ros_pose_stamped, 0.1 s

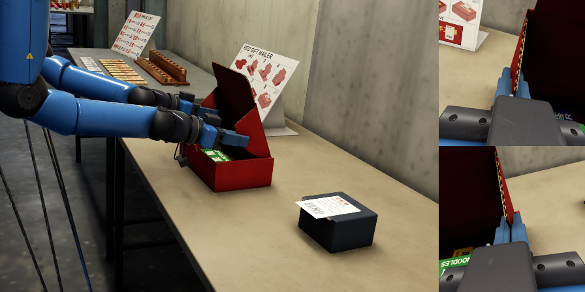R 547 -127 130, 97 2 -23, 1 -100 -3, 6. L 548 95 136, 97 13 -21, 14 -99 3, 6. Base. Camera 66 -1172 503, 35 88 -32, 93 -35 8
right_pose: {position: {x: 0.5467, y: -0.1273, z: 0.1301}, orientation: {x: -0.783, y: 0.006, z: -0.621, w: 0.014}}
right_gripper: {position: 0.0061}
left_pose: {position: {x: 0.5478, y: 0.0950, z: 0.1358}, orientation: {x: -0.776, y: -0.063, z: -0.627, w: 0.031}}
left_gripper: {position: 0.0064}
base: {forward: 0.0000, left: 0.0000, turn_left: 0.000}

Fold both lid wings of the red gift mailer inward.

right_pose: {position: {x: 0.5469, y: -0.1272, z: 0.1303}, orientation: {x: -0.784, y: 0.006, z: -0.621, w: 0.014}}
right_gripper: {position: 0.0000}
left_pose: {position: {x: 0.5480, y: 0.0957, z: 0.1356}, orientation: {x: -0.776, y: -0.059, z: -0.628, w: 0.031}}
left_gripper: {position: 0.0000}
base: {forward: 0.0002, left: 0.0000, turn_left: 0.000}
